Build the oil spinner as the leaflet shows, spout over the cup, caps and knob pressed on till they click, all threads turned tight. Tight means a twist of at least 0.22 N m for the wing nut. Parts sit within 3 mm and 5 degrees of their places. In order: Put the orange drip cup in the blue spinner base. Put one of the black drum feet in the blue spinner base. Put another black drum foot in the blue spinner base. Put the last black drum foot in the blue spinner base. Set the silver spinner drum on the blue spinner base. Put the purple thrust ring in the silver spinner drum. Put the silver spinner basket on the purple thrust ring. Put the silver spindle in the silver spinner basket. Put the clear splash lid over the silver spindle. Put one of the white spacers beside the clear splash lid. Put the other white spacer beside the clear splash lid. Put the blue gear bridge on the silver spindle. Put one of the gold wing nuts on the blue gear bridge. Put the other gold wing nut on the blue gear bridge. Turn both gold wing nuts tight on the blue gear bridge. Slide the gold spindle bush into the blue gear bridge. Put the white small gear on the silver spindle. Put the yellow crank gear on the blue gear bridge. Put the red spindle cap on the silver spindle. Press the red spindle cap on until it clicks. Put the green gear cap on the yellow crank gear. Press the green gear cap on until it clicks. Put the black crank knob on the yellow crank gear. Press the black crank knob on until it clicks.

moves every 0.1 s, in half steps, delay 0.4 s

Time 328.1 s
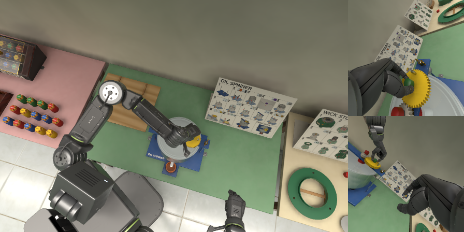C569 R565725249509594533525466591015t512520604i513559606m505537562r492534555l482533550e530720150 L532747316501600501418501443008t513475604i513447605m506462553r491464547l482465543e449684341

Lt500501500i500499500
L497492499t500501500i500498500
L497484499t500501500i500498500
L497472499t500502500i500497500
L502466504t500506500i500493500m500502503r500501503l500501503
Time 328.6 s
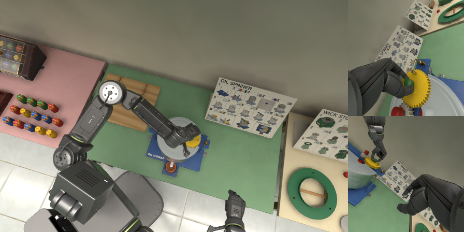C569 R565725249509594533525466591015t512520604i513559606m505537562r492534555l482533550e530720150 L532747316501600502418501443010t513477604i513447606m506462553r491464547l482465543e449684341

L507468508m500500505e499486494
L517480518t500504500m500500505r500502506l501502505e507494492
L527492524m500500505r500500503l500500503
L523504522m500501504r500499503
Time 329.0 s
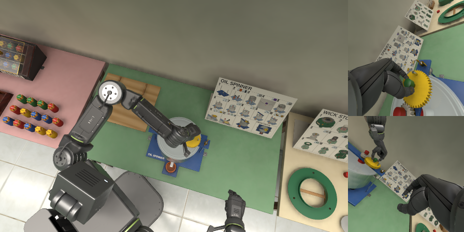C569 R565725249509594533525466591015t512520604i513559606m505537562r492534555l482533550e530720150 L532745316501600502418501443013t513478604i513444606m506462553r491464547l482465543e449683341

L514512513m500501504r500500502l500500501
L503518505500500500500r500500502l500500501
L498520501
L496520500r500501501l501500501
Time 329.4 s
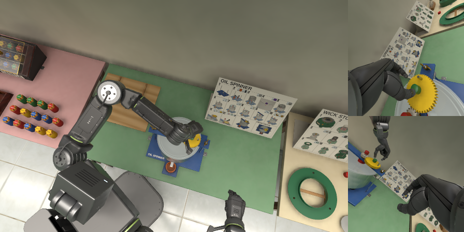C569 R564725249509594533525466591015t512520604i513559606m505537562r492534555l482533550e530720150 L536741319501600501418501443021t513483604i513438606m506463559r491465552l482467547e450682340

L497524499
L498526501
L499522503r500500501l500500501
L499510503r500500501
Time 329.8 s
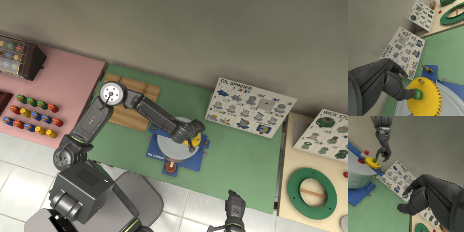C569 R564725249509594533525466591015t512520604i513559606m505537562r492534555l482533550e530720150 L537743320500600501418501443020t512483604i513438606m506464562r491465554l481466549e451684340

L499498503t501502502l500501501
L499486503t501503502
L496478502
L496478500
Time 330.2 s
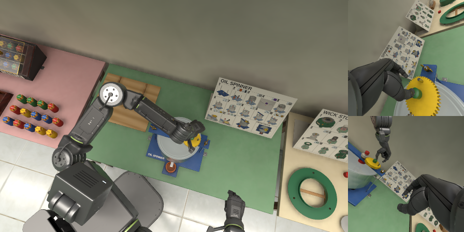C569 R564725249509594533525466590015t512520604i513559606m505537562r492534555l482533550e530720151 L537743320500600501418500443019t512482603i513438606m506464562r492466555l482467549e451684340

Lt500499500
L495490498
Lt500499499
hold
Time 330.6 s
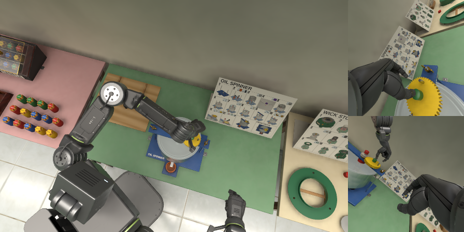C569 R565725250509594533525466591015t512520604i513559606m505537562r492534555l482533550e530720150 L537742320500600501418500443021t513485605i513438606m506464562r492466556l482467550e450683340

hold
L497478499500502500500t500504500i500497500
L494458501500504500500e491480496
L483454507500508500500t500503500
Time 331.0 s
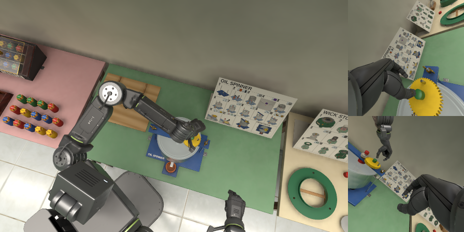C569 R565725249509594533525466591015t512520604i513559606m505537562r492534555l482533550e530720150 L537740320500600501418501443020t513484605i513438606m506464562r492466556l482467550e450683340

L470468516500510500500
L442496532500514500500
L417524548500516500500
L395544562500518500500e396524564
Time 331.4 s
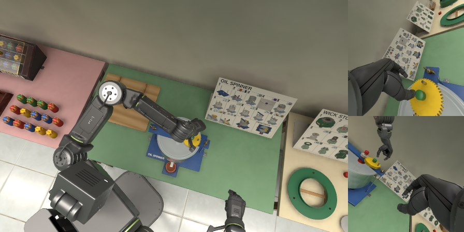C569 R565725249509594533525466591015t512520604i513559606m505537562r492534555l482533550e530720150 L537737320500600501417501444025t513486605i513435606m506463562r492466556l482468550e449680340

L383554566498520501500e380532564
L378556569498520501500e371538557
L375558568499522503500e366548551
L376560570501522502500e360550540
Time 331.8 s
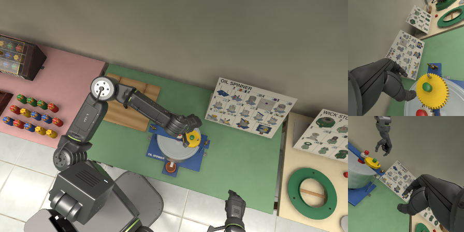C569 R565725249509594533525466591015t512520604i513559606m505537562r492534555l482533550e530720150 L528736325501600502413501450025t513487604i513435606m506463562r492466556l482468550e437682348

L376560570501522502500e356552529
L375560571498522501500e357556514
L374560569498520501500
L374560569498520501500
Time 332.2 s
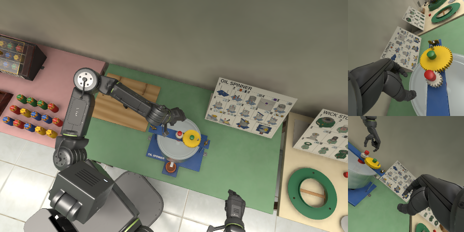C569 R564725249509594533525466591015t512520604i513559606m505537562r492534555l482533550e529720150 L510745337501600501408501461025t513487604i513435606m506463562r492466556l482468550e416688357

L375560568501520502500
L376560570501522502500
L376560570501522502500
L377560572499522503500
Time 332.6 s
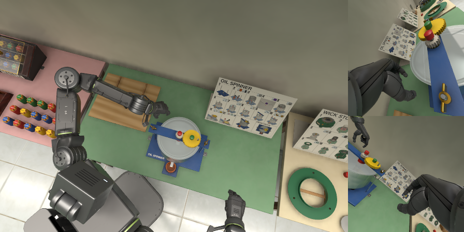C569 R564725249509594533525466591015t512520604i513559606m505537562r492534555l482533550e529720150 L490755348501600501404501472025t513487604i513435606m506463562r492466556l482468550e392698358

L376560570499522503500
L376558570501522502500
L376558570501522502500
L380558568501522502500
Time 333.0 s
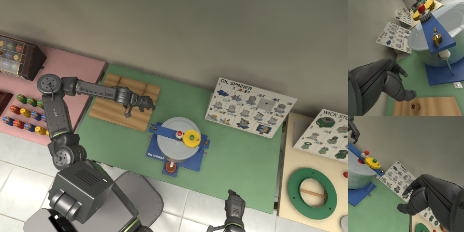C569 R564725249509594533525466591015t512520604i513559606m505537562r492534555l482533550e530720150 L471765360501600500401501483025t513487604i513435606m506463562r492466556l482468550e372708353

L385562565501522502500
L410574552501522502500
L435584536500520500500
L465586519500516500500
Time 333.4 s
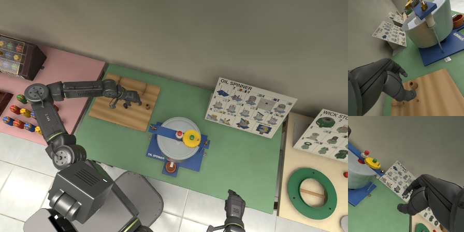C569 R564725249509594533525466591015t512520604i513559606m505537562r492534555l482533550e530720150 L454773370500600500400500493025t513487604i513435606m506463562r492466556l482468550e362713347

L484576509
L494550501503506501500
hold
hold
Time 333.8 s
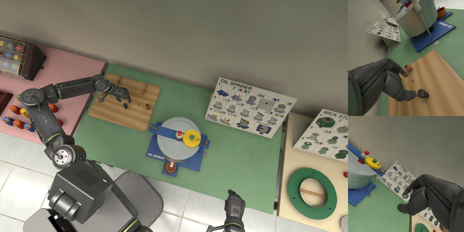C569 R564725250509594533525466591015t512520604i513559606m505537562r492534555l482533550e530720151 L438786379500600499400500506025t513487604i513435606m506463562r492466556l482468550e359716345

hold
hold
hold
hold
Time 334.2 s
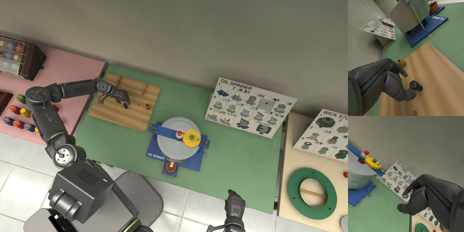C569 R564725250509594533525466591015t512520604i513559606m505537562r492534555l482533550e530720150 L437794380500600500400500509025t513487604i513435606m506463562r492466556l482468550e361716346

hold
L501498497
hold
hold
L501500497
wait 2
L499498498
L497508499t500494500i500506500
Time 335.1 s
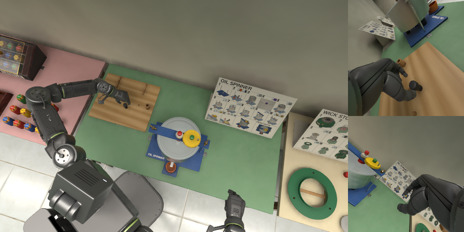C569 R564725250509594533525466591015t512520604i513559606m505537562r492534555l482533550e530720150 L437794380500600500400500510025t513487604i513435606m506463562r492466556l482468550e361716346

L497524499
L496534500i500506500
L497534499t500496500i500506500
L497526499t500496500i500506500
Lt500496500i500506500
Lt500496500i500507500
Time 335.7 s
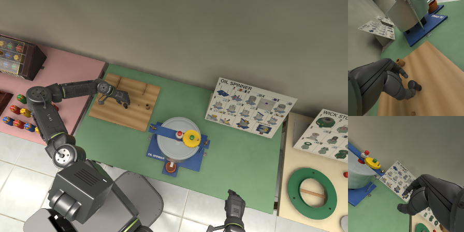C569 R564725249509594533525466591015t512520604i513559606m505537562r492534555l482533550e530720150 L437797380500600500400500510018t513482604i513440606m506463562r492466556l482468550e362716347

Lt500499500i500503499
Lt500492498i501509497m500500499r500500499l500500499
Lt501485496i502514495m500500497r500500497l501500498
Lt502481494i503517493
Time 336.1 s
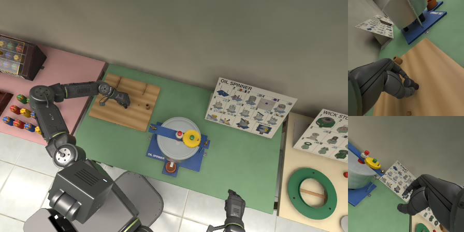C569 R564725249509594533525466591015t512520604i513559606m505537562r492534555l482533550e530720150 L437800380500600500400500510012t513479605i513446606m506463562r492466556l482468550e363717348

Lm500500497l501499498
L499496498t502481494i503518493m500500497r500500498l501500498
L499476498r500500498
L502450499m500500497r500500498l500500498
